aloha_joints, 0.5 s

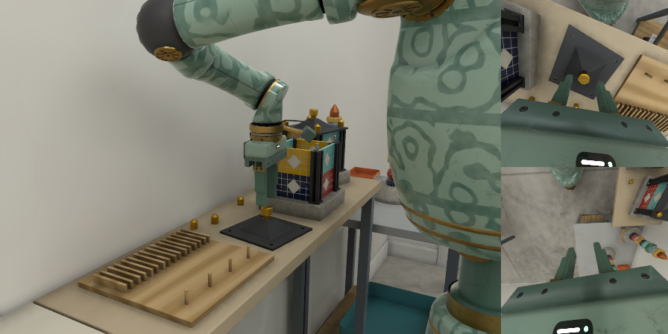R joints 106 74 -83 119 -126 131 -129, 361 -347 372, 1 0 -100, 78 62 1, 34. L joints 80 42 -109 109 -131 80 -97, 384 186 80, -1 -1 -100, -55 84 0, 44. Torso joints 451. Base. Camera -383 701 379, 82 -51 -25, -53 -85 0
[1.392, 0.732, -1.901, 1.897, -2.293, 1.390, -1.698, 0.40, 1.843, 1.284, -1.454, 2.082, -2.191, 2.288, -2.251, 0.31, 0.451, 0.000, 0.000, 0.000]

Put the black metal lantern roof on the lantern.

[1.365, 0.717, -1.907, 1.869, -2.310, 1.368, -1.690, 0.40, 1.843, 1.284, -1.454, 2.082, -2.191, 2.288, -2.251, 0.31, 0.451, 0.000, 0.000, -0.001]
